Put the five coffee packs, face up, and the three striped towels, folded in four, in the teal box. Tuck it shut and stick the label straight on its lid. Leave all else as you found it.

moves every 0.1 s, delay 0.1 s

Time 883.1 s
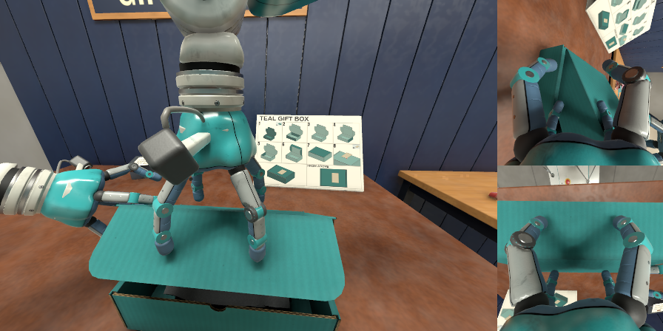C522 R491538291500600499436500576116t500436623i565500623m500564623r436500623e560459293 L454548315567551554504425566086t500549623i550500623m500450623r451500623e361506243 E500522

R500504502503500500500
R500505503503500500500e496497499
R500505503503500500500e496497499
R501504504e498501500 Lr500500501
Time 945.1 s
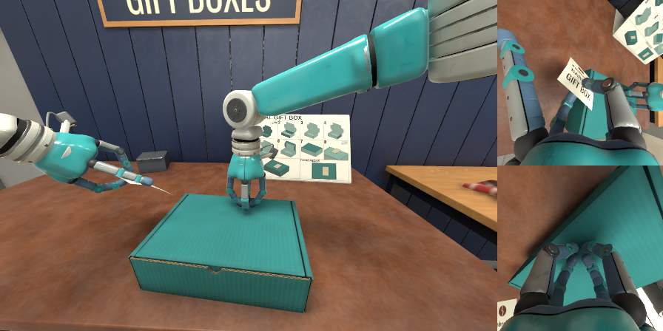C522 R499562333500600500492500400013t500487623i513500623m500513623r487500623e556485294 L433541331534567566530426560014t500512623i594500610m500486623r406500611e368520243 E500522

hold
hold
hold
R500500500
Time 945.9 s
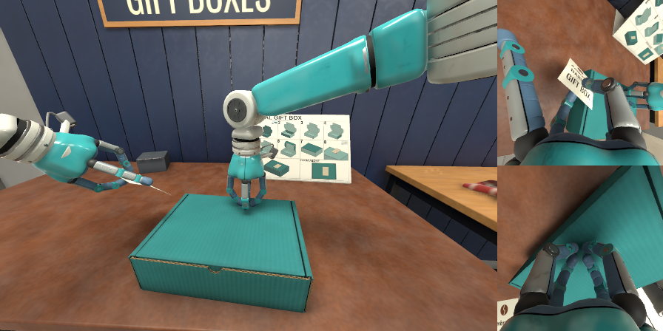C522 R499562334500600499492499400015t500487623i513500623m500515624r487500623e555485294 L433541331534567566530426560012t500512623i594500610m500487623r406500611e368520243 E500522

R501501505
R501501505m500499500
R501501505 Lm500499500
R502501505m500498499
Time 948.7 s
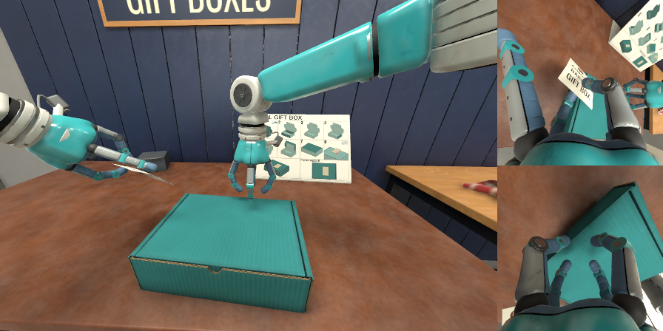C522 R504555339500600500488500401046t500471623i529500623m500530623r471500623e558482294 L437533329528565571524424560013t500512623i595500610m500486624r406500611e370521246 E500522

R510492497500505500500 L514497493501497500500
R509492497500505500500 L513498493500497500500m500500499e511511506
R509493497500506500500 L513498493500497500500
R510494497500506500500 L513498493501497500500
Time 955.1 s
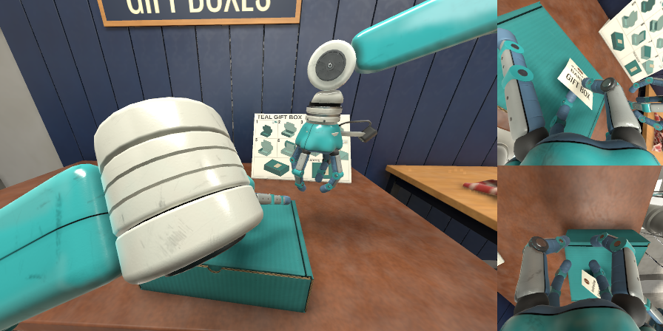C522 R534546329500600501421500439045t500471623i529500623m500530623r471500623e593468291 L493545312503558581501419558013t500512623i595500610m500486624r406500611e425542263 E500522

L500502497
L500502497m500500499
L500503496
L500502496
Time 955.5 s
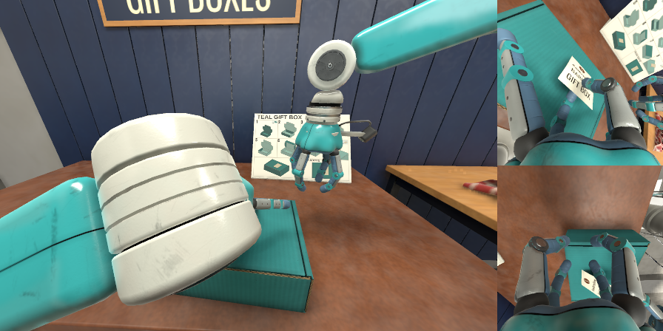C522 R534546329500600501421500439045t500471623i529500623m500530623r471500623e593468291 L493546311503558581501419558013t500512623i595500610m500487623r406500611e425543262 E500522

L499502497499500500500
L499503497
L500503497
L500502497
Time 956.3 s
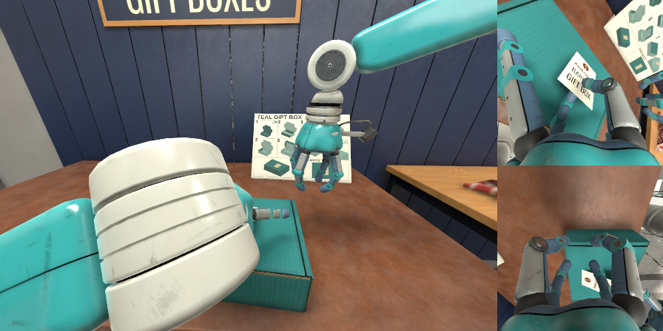C522 R534546329500600501421500439045t500471623i529500623m500530623r471500623e593468291 L493550309503560580501420560013t500512623i595500610m500486623r406500611e424544260 E500522

L499503498
L500503498499500501500
L500503498
L500502497499500500500
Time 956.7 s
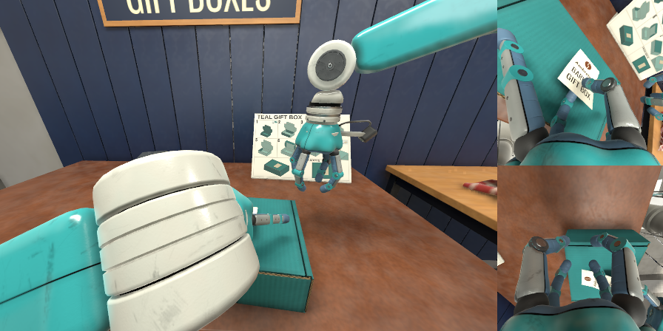C522 R534546329500600501421500439045t500471623i529500623m500530623r471500623e593468291 L493552309502561579502421561013t500512623i595500610m500486624r406500611e424544259 E500522

L499503497
L499503498499500500500
L500503499499500500500m500500499
L500503499499500500500
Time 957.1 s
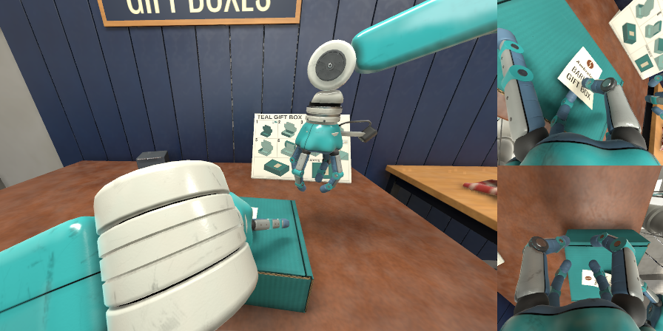C522 R534546329500600501421500439045t500471623i529500623m500530623r471500623e593468291 L493554308502562578502422562013t500512623i595500610m500486623r406500611e424545259 E500522

L500503498498500500500
L500502498
L500501499
L500501499
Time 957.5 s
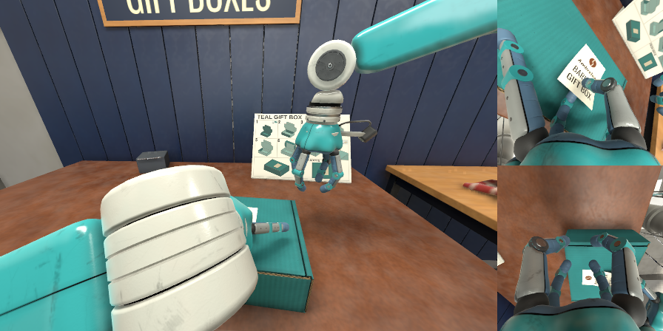C522 R534546329500600501421500439045t500471623i529500623m500530623r471500623e593468291 L493555308502563577502423563013t500512623i595500610m500486623r406500611e423545258 E500522

L500500499499500500500
hold
Lm500500501
hold
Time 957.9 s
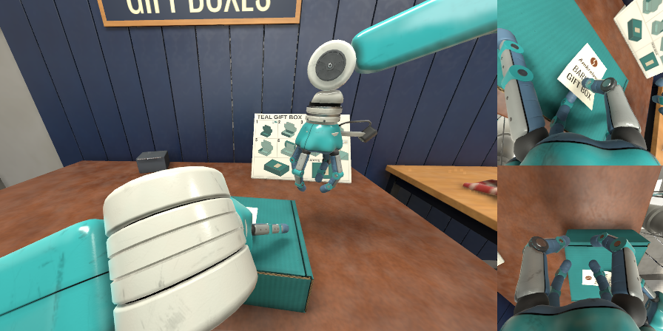C522 R534546329500600501421500439045t500471623i529500623m500530623r471500623e593468291 L493556308502564577502423564013t500512623i595500610m500486623r406500611e423545258 E500522

hold
hold
R497498499500498500500t500503500i497500500m500496500r504500500
R494499499500496500500t500511500i488500500m500488500r512500500 L500499499
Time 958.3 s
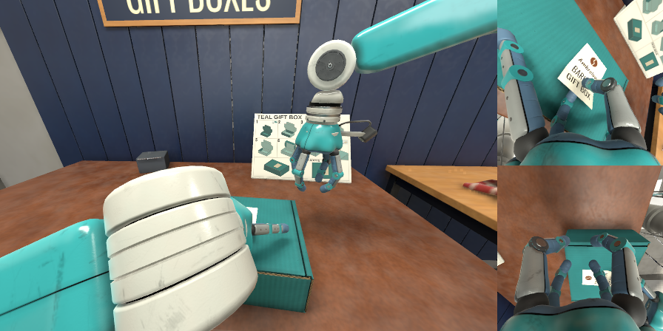C522 R534546329500600501421500438044t500472623i529500623m500529623r471500623e593468291 L493556308502564577502423564013t500512623i595500610m500486624r406500611e423545258 E500522

R492499499500494500500t500512500i488500500m500488500r513500500
R490499500500492500500t500512500i487500500m500487500r512500500
R487500500500490500500t500505498i491500496m500491496r509500496 Lm500500499
R485501499500489500500t500502500i497500499m500496499r504500499
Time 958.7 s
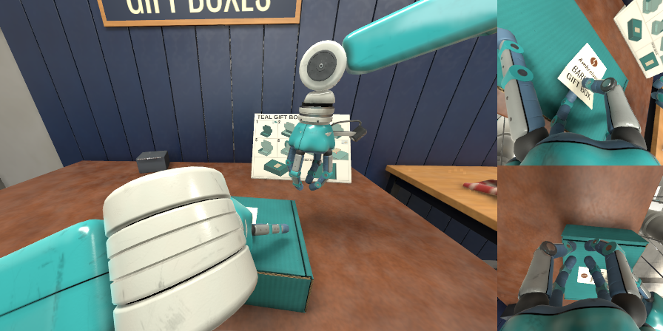C522 R529546329500600501429500429017t500485623i515500623m500515623r485500623e589469293 L493556308502564577502423564013t500512623i595500610m500486623r406500611e423545258 E500522

R484501499500489500500t500505498i492500497m500492497r508500497
R484501499500489500500t500513494i483500491m500483491r517500491
R484502499500489499500t500501500i499500500m500499500r501500500
R484502500501490499500t500505498i493500496m500492496r508500496
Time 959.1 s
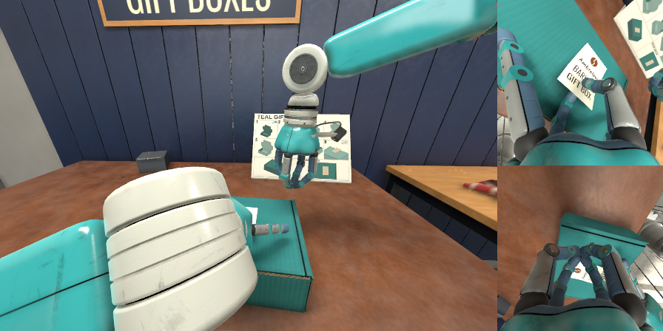C522 R522547329500600500442500418003t500491620i507500619m500508620r493500619e583471294 L493556308502564577502423564013t500512623i595500610m500486623r406500611e423545258 E500522

R484502500501490500500t500494503i507500504m500506504r494500504
R484503499500490500500t500501499i498500499m500497499r502500499
R485504499500490500500t500496502i505500503m500505503r494500503 Lm500500501
R485504499500491500500
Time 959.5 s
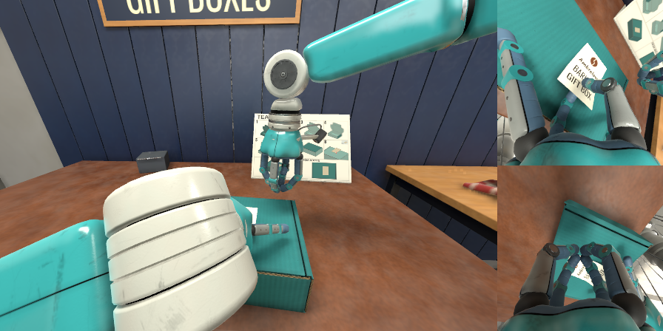C522 R515549329500600500455500411007t500489621i509500621m500509621r491500621e576474295 L493556308502564577502423564013t500512623i595500610m500486623r406500611e424545258 E500522

R484504499500491500500m500504502
R484504499501491500500t500499501i502500501e486502500
R485504499501492500500
R485505498500492500500
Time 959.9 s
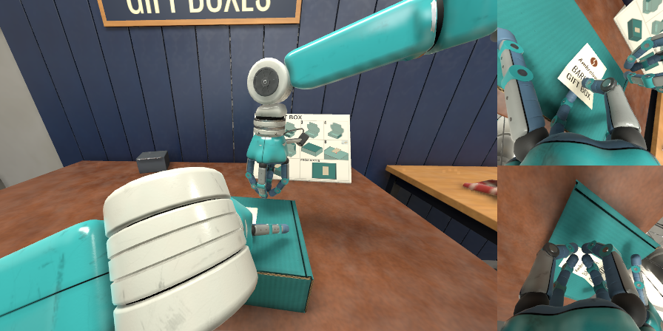C522 R508552329500600501468501405013t500486623i513500623m500513623r487500623e570476295 L493556308502564577502423564013t500512623i595500610m500486624r406500611e424545258 E500522

R486507498500492500500
R486507499500492500500
R487508499500493500500 Lm500500499
R487508498501494500500
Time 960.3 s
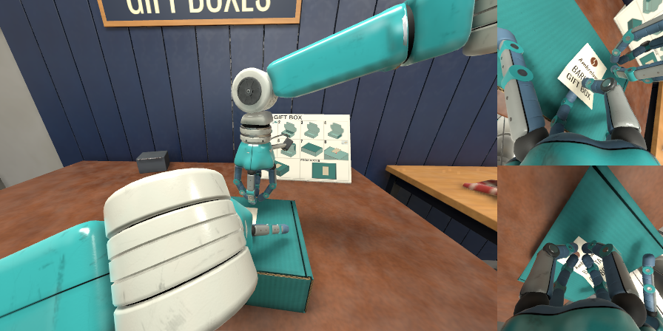C522 R502556329500600500479500402013t500487623i513500623m500513623r487500623e563479295 L493556308502564577502423564013t500512623i595500610m500486623r406500611e423545258 E500522

R488507498501495500500
R491506498500496500500
R493504498500496500500
R495502499
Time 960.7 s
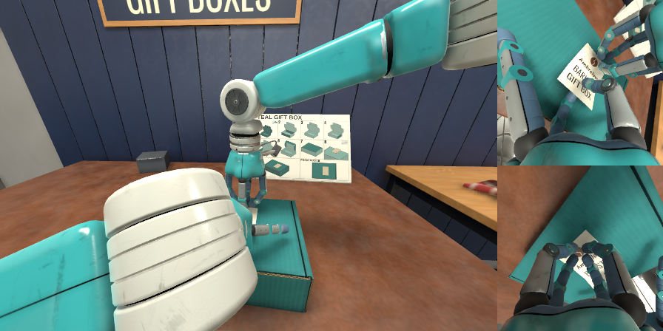C522 R498559328500600500486500401013t500487623i513500623m500513623r487500623e559482294 L493556308502564577502423564013t500512623i595500609m500486623r406500611e423545258 E500522

R498501499
hold
Lm500500501
hold
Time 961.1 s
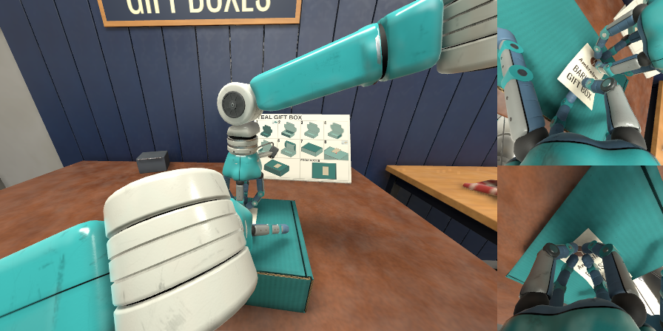C522 R497560328500600501487501401013t500487623i513500623m500513623r487500623e558483294 L493556308502564577502423564013t500512623i595500609m500486623r406500611e423545258 E500522

hold
R500499499
hold
R500500499
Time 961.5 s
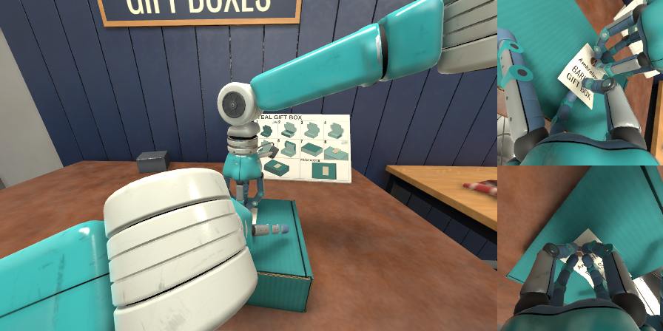C522 R497560328500600501486501401013t500487623i513500623m500513623r487500623e558483294 L493556308502564577502423564013t500512623i595500609m500486624r406500611e423545258 E500522

R500501500
R500502500 Lm500500499
R500502499
R500502499
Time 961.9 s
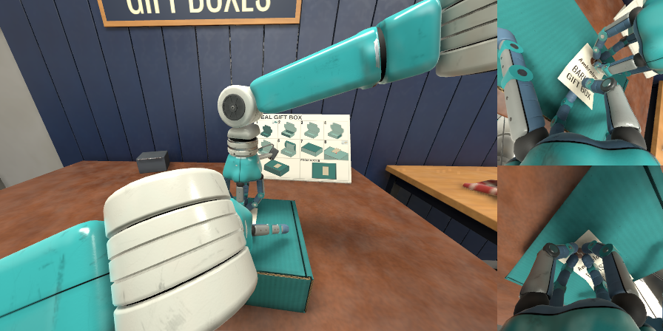C522 R497561328500600501486501401013t500487623i513500623m500513623r487500623e558484294 L493556308502564577502423564013t500512623i595500609m500486623r406500611e423545258 E500522

R499502499
R499502499
R500502499500499500500
R500499499500500500500
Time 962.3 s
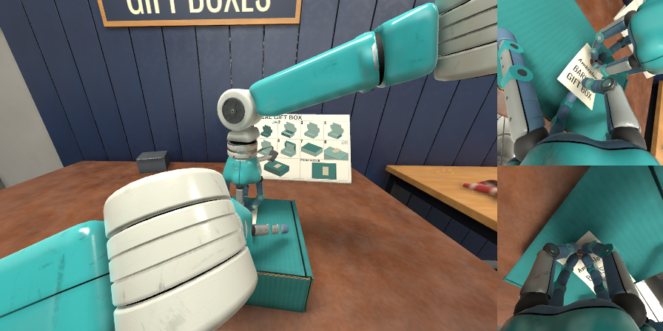C522 R497562328500600501487501401013t500487623i513500623m500512623r487500623e558484294 L493556308502564577502423564013t500512623i595500609m500486623r406500611e423545258 E500522

hold
Lm500500501
Rm500501500
hold
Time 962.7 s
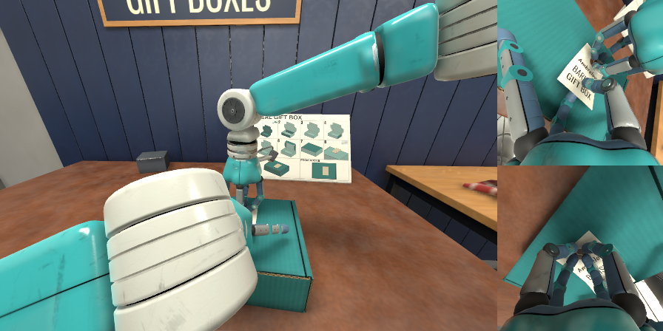C522 R497562328500600501486500401013t500487623i513500623m500512623r487500623e558484294 L493556308502564577502423564013t500512623i595500609m500486623r406500611e423545258 E500522

Rm500502500
Rm500501500
R500500499500499500500
R500502500 Lm500501499
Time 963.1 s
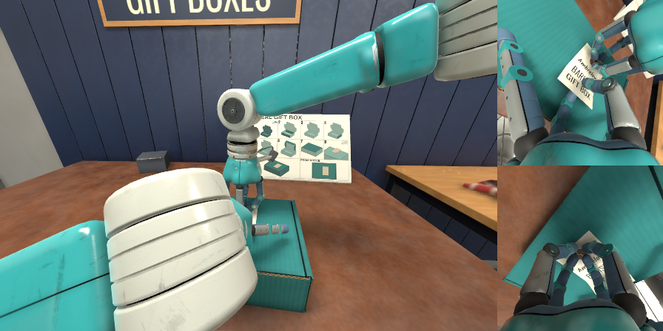C522 R497562328500600501487500401014t500487623i513500623m500513623r487500623e558484294 L493556308502564577502423564013t500512623i595500609m500486624r406500611e423545258 E500522

R500504500
Rm500500501
hold
Ri501500501
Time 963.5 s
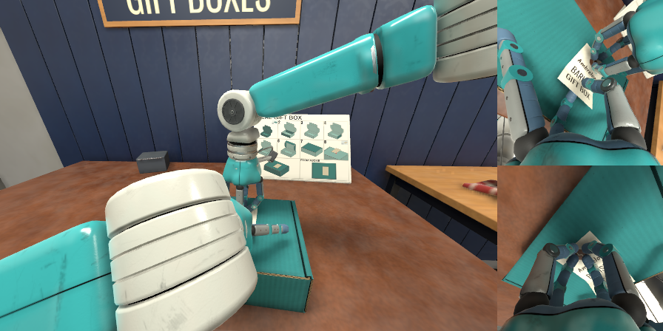C522 R497562328500600501487500401013t500487623i513500623m500513623r487500623e557485294 L493556308502564577502423564014t500512623i595500609m500485624r406500611e423545258 E500522

R500504499
hold
Lm500502498
Lm500503498
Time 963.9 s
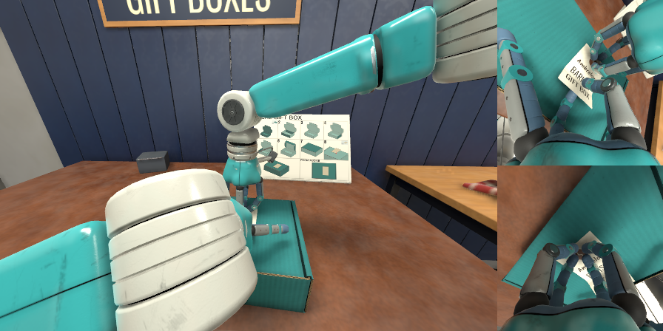C522 R497562328500600501487501401013t500487623i512500623m500513623r487500623e557485294 L493556308502564577502423564014t500512623i595500609m500485624r406500611e423545258 E500522

R501504499r499500501
hold
Ri502500501
Lm500503498
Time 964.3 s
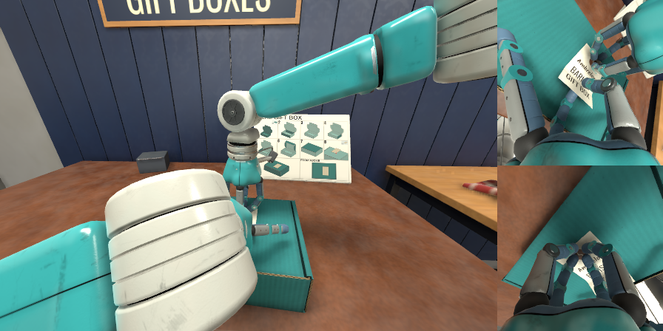C522 R497562328500600501487501401013t500487623i512500623m500513623r487500623e558485294 L493556308502564577502423564014t500513623i595500609m500486623r406500611e423545258 E500522

Rr498500501
Rt500499501
hold
hold
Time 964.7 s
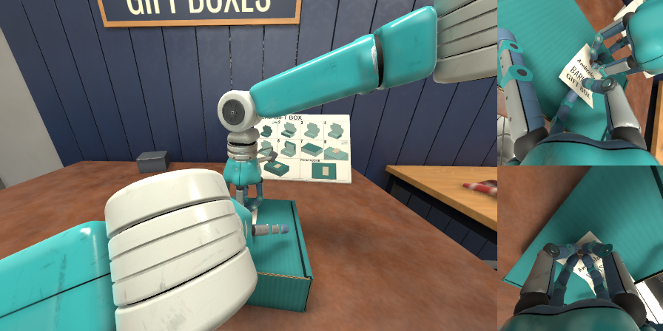C522 R497562328500600501487501401012t500487623i513500623m500513623r487500623e558485294 L493556308502564577502423564013t500513623i595500609m500486623r406500611e423545258 E500522

hold
Ri503500501 L500498498m500502500
Rt500498501 L500498497
L500499496m500501500
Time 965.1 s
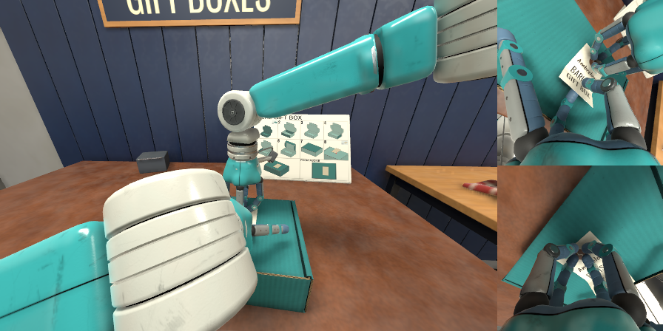C522 R497562328500600501487501401012t500487623i513500623m500513623r487500623e558485294 L493556308502564577502423564013t500513623i595500609m500486623r406500611e423546258 E500522

L499499496
L499499496
Rr497500501 L499499496
R500505499r497500500 L499499496
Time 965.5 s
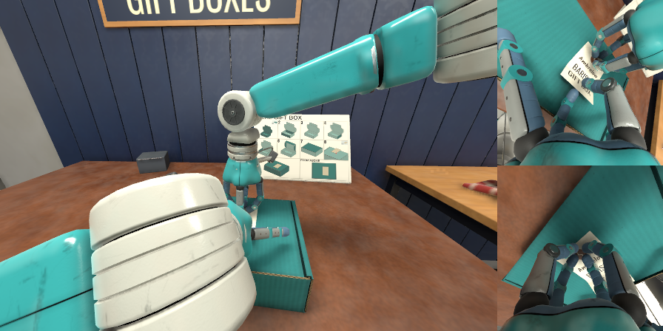C522 R497562328500600501487501401012t500487623i513500623m500513623r487500623e558485294 L492556306502564577502423564012t500513623i596500609m500487623r406500611e423546257 E500522

L499499496
L499499496
Rt500497500r501500500 L500499496
L500500497
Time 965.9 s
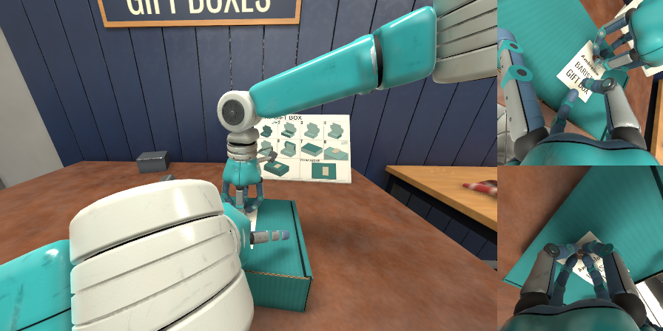C522 R497562328500600501487501401013t500487623i513500623m500513623r485500623e557485294 L492556304502564577502423564012t500513623i596500609m500487623r406500611e423546257 E500522

L500499497
Rt500500501 L499499498
Rt500502500r501500500
Rm500501501 L500499500
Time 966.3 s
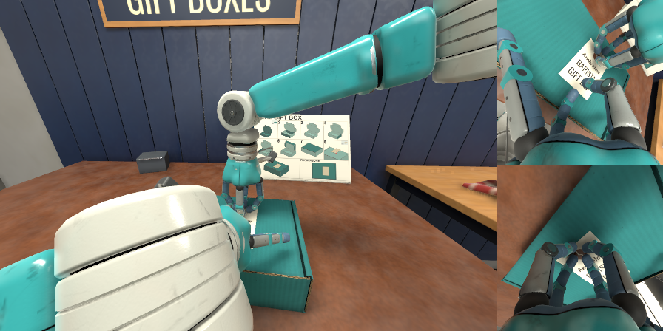C522 R497562328500600501487501401014t500486623i513500623m500513623r487500623e557485294 L492556303502564577502423564012t500513623i596500609m500487623r406500611e423547256 E500522

hold
Rt500502500
Rr501500501
hold
Ri502500502
R501505499
hold
R501504499m500502500 L500499501
Rt500502499
Rt500501499
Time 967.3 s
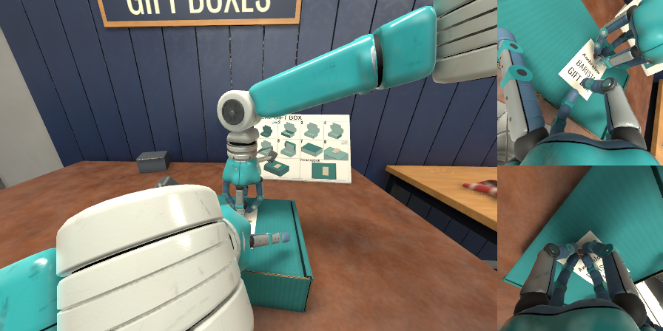C522 R497562328500600501487501401014t500487624i513500623m500514623r487500624e557485294 L492556303502564577502423564012t500513623i596500609m500487623r406500611e423547256 E500522

Rm500499500r499500500
Rm500499500
Ri502500501 L499499500t500505500m500495500
Rt500499501i502500501r499500500 L496496500500501500500t500514500m500487500
R501505499 L492492501501503500500t500521500m500479500
Rt500499500 L487489502501504500500t500524500m500475500
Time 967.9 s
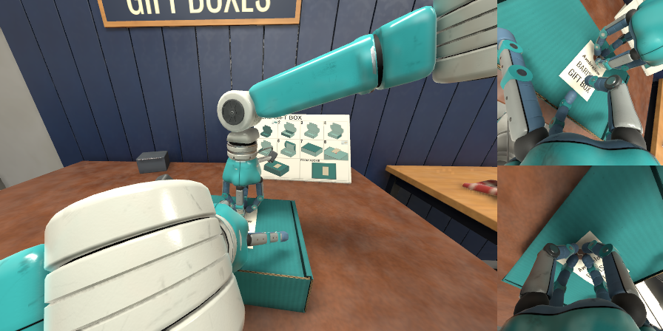C522 R497562328500600501487501401013t500487623i513500623m500513623r487500623e557485294 L490554303504564577503423564035t500525623i596500609m500477623r406500611e421546257 E500522

L482487503501505500500
L477487505501506499500m500489500
L473488506501506499500
L471490507501506500500i501500499
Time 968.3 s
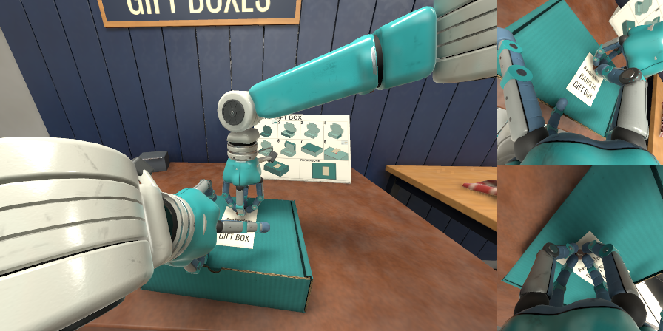C522 R497562328500600501487501401013t500487623i513500623m500513623r487500623e557485294 L481549305511563577508422562069t500542623i596500609m500459623r406500611e408543257 E500522

L471492509501506500500
L472493510501506500500
L472492511500505500500e466485492
Ri503500501 L473492512499505500500
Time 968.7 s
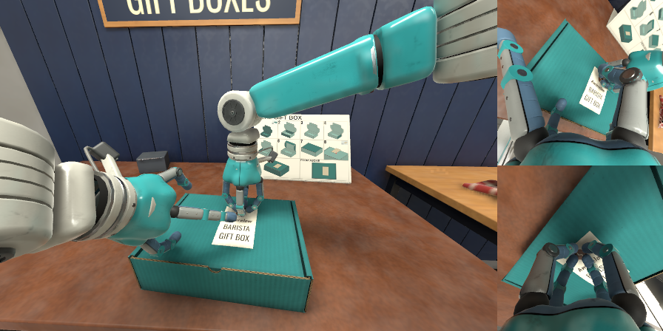C522 R497562328500600501487501401013t500487623i513500623m500513623r487500623e558485294 L468546310518562577513421560070t500542623i595500610m500459623r406500610e392536255 E500522

Rr501500500 L474492514499505500500r497500497
L474492516499505500500
L474493517499505500500
Rt500500501 L474494517499505500500
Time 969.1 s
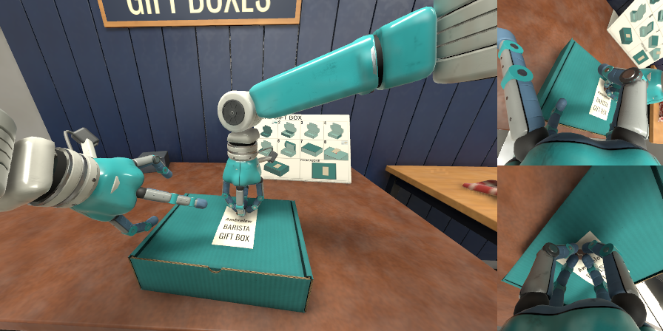C522 R497562328500600501487501401013t500487623i513500623m500513623r487500623e557485294 L457543317524563574518423560070t500542623i595500610m500459623r406500610e378526253 E500522

Ri503500502 L475494517499505501500
Rr499500500 L475494517499505501500
L474496516499505500500e480477491
L473497516498505500500e482478490
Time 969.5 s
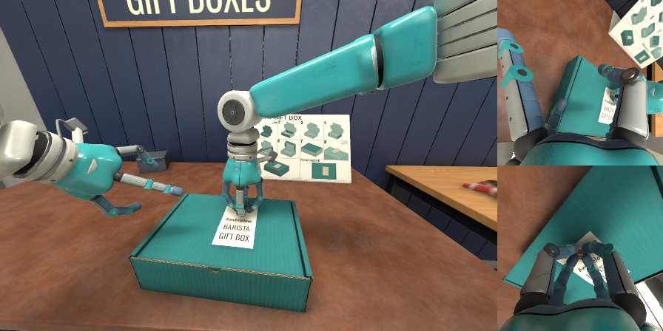C522 R497562328500600501487501401012t500487623i513500623m500513623r487500623e557485294 L446541324529565571524424560070t500542623i595500610m500459623r406500610e368515250 E500522

L474497516498505501500
L477497514499505501500
Rt500499500 L481498511499504500500
L485499509500503500500
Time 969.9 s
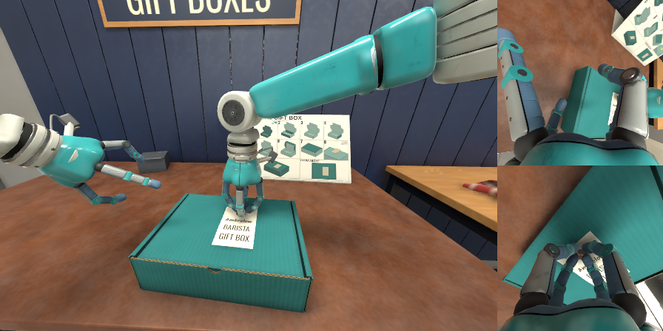C522 R497563328500600501487501401012t500487623i513500623m500513623r486500623e557485294 L436541330533567567529425560070t500542623i595500610m500459623r406500610e363506247 E500522

L490499507500502500500
Rt500499501 L495499503
hold
L500499500
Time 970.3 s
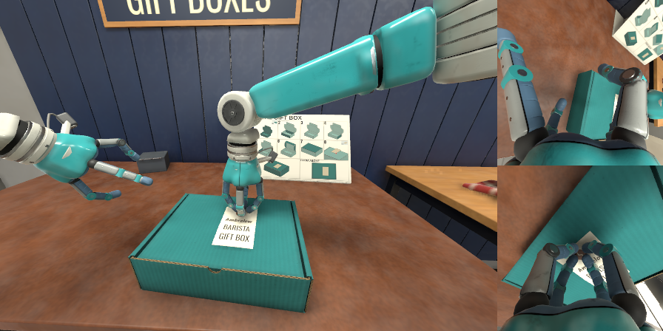C522 R497563328500600501487501401012t500487623i513500623m500513623r486500623e557485294 L433541332534567566530425560070t500542623i595500610m500459623r406500610e362503247 E500522

Rt500498501
hold
R500504497
R500503495
R500502493
R500503492
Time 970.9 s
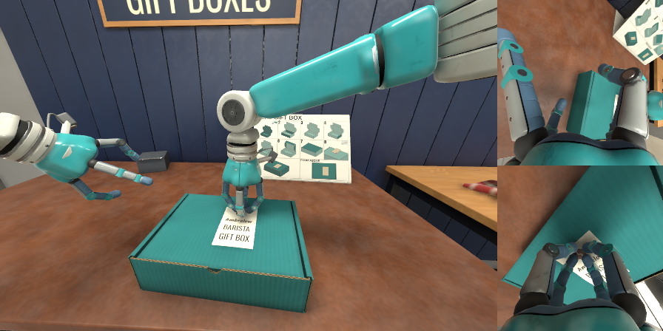C522 R497562327500600501487501401015t500485624i514500624m500513623r486500623e558484294 L433541332534567566530426560070t500542623i595500610m500459623r406500610e362503247 E500522

R500503493
R500502493t500501500
R500502493i502500501
R499502493
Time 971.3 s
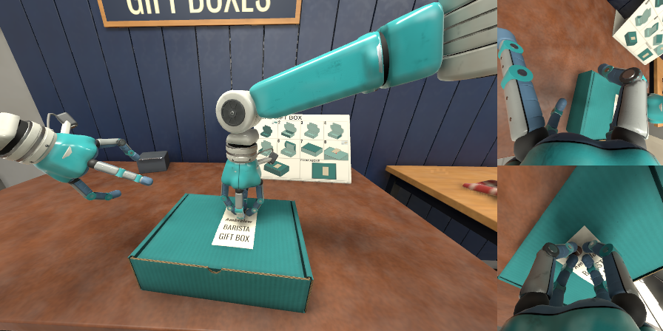C522 R497562325500600501487501401014t500485624i514500624m500513623r486500623e559484294 L433541332534567566530426560070t500542623i595500610m500459623r406500610e362503247 E500522

R499502493499500500500t500501499
R500502494t500501499
Rt500501499
Ri502500501
